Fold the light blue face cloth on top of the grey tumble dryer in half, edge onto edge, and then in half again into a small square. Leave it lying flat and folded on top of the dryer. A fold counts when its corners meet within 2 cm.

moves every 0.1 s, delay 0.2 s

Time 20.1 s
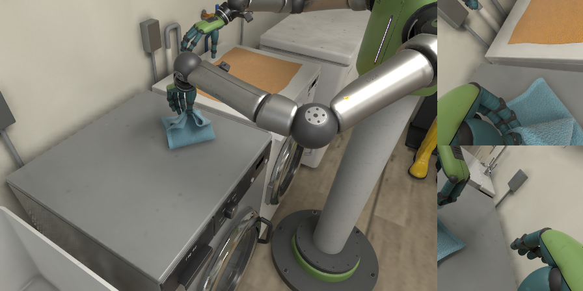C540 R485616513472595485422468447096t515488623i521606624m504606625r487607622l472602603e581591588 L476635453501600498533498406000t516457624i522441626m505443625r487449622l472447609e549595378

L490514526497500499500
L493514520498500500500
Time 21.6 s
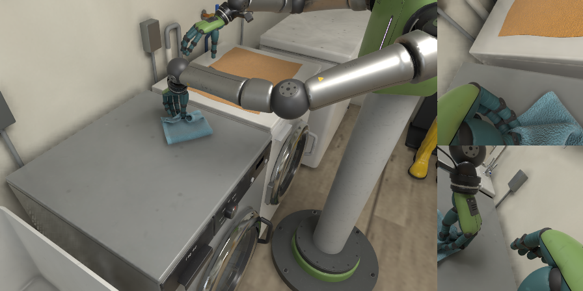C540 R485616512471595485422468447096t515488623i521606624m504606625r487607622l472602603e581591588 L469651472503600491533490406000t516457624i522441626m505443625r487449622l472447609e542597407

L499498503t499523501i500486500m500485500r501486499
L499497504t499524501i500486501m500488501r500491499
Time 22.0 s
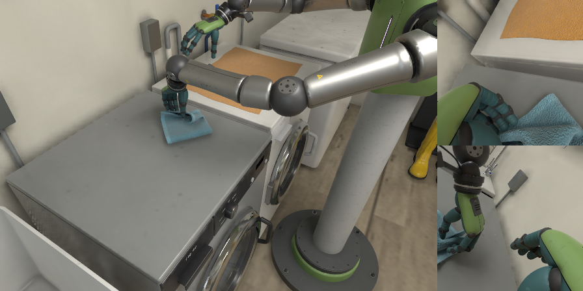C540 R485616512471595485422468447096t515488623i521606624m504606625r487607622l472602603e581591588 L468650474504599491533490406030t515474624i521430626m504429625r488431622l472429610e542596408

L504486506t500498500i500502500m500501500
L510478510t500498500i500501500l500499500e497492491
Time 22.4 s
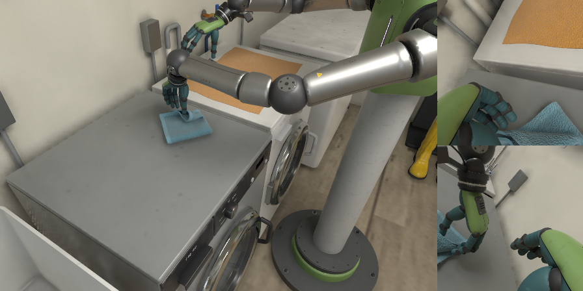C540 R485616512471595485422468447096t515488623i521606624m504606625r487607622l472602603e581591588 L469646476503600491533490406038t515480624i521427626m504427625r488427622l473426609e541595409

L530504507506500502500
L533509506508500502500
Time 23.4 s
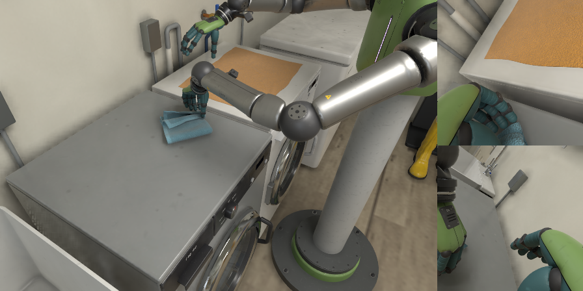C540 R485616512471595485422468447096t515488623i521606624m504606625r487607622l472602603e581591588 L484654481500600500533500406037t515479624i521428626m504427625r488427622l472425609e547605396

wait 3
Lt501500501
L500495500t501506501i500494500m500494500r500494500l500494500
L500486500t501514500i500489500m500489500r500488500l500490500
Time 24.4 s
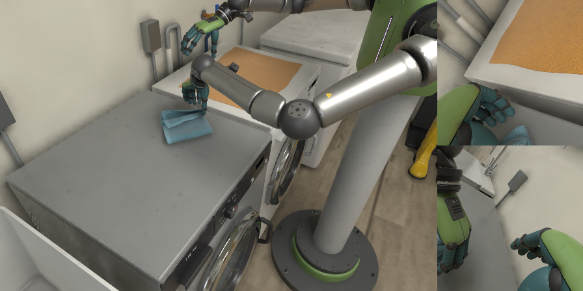C540 R485616512471595485422468447096t515488623i521606624m504606625r487607622l472602603e581591588 L484646480500600500533500406065t516494624i521415626m504415626r488414622l472412609e547603395

L504465483
L505464478i500494499r500492500
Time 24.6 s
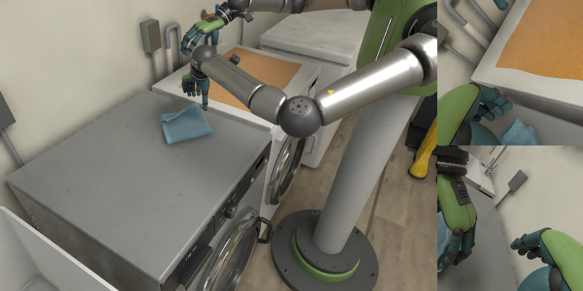C540 R485616512471595485422468447096t515488623i521606624m504606625r487607622l472602603e581591588 L485639478500600500533500406088t515506625i521403626m504403626r488404622l472403606e546599392

L506465472l500498499
L508466467
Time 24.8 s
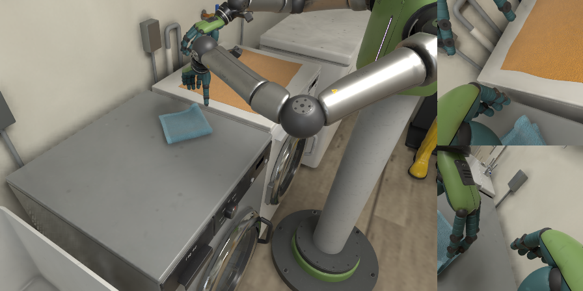C540 R485616512471595485422468447096t515488623i521606624m504606625r487607622l472602603e581591588 L486631474500600500533500406096t515511623i521395624m504395626r487397622l472397603e545596389

L508468464l500500501
L508468461l500499500
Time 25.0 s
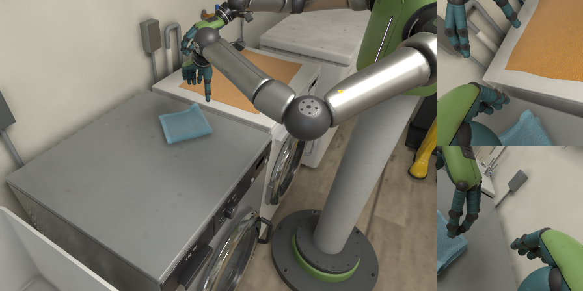C540 R485616512471595485422468447096t515488623i521606624m504606625r487607622l472602603e581591588 L488624468499600500533500406096t515512623i521395624m504394626r487394622l472396602e546594383

L506477470
L503489486
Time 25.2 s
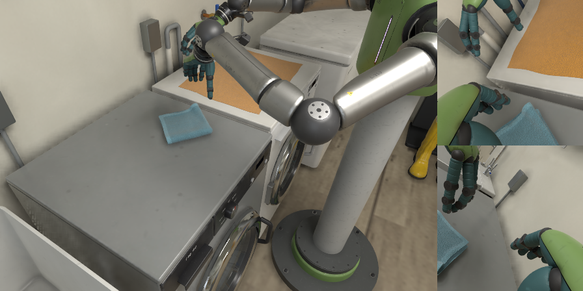C540 R485616512471595485422468447096t515488623i521606624m504606625r487607622l472602603e581591588 L490617460499600500533500406096t515512623i521396625m504394626r487393622l472395602e548591376

hold
hold
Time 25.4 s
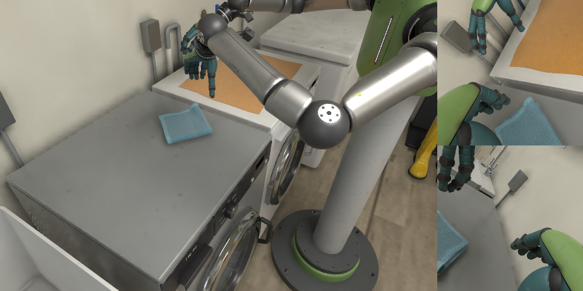C540 R485616512471595485422468447096t515488623i521606624m504606625r487607622l472602603e581591588 L491612454499600500533500406096t515512623i521396625m504394626r487393622l472395602e550589371

Ll500501500
hold
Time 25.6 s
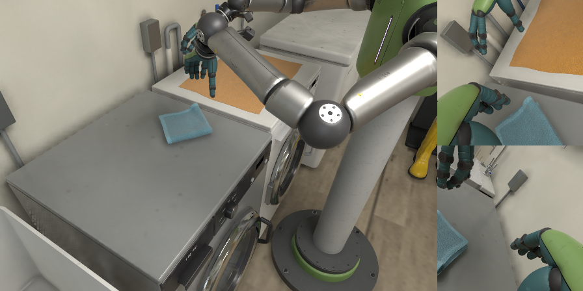C540 R485616512471595485422468447096t515488623i521606624m504606625r487607622l472602603e581591588 L491612454500600500533500406096t515512623i521396625m504394626r487393622l472395602e550589371

hold
hold
hold
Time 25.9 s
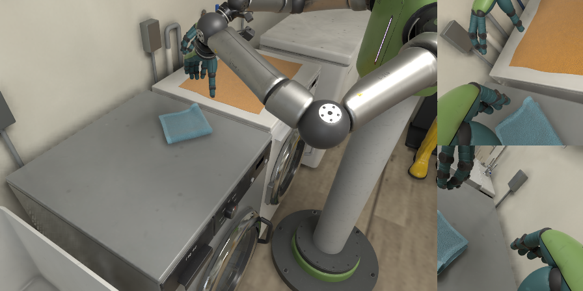C540 R485616512471595485422468447096t515488623i521606624m504606625r487607622l472602603e581591588 L491612454500600500533500406096t515512623i521396625m504394626r487393622l472396602e550589371

hold
hold
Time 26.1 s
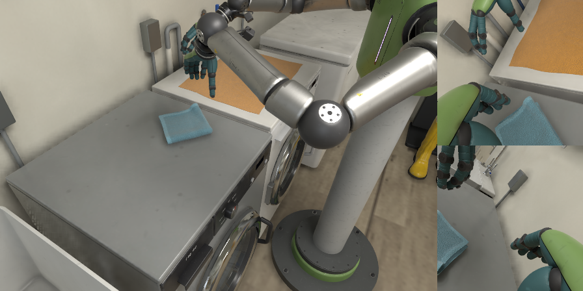C540 R485616512471595485422468447096t515488623i521606624m504606625r487607622l472602603e581591588 L491612454500600500533500406096t515512623i521396625m504394626r487393622l472396602e550589371

hold
hold
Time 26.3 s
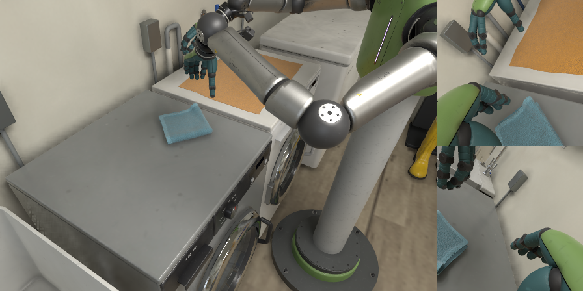C540 R485616512471595485422468447096t515488623i521606624m504606625r487607622l472602603e581591588 L491612454500600500533500406096t515512623i521396625m504394626r487393622l472396602e550589371

hold
hold
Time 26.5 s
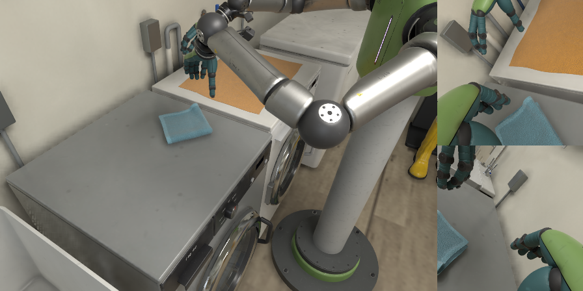C540 R485616512471595485422468447096t515488623i521606624m504606625r487607622l472602603e581591588 L491612454500600500533500406096t515512623i521396625m504394626r487393622l472396602e550589371

hold
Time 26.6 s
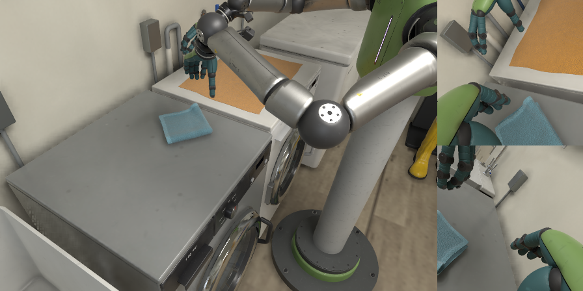C540 R485616512471595485422468447096t515488623i521606624m504606625r487607622l472602603e581591588 L491612454500600500533500406096t515512623i521396625m504394626r487393622l472396602e550589371

hold
hold
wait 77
done
